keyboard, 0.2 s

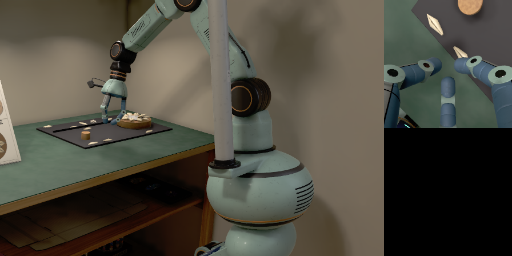R -268 431 1649, -13 95 -28, 38 31 87, 18, tips 0 -17 147, 14 9 147, -15 9 147. Base. Camera 518, 2 25 97, 100 -9 0

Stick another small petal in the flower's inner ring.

> d1
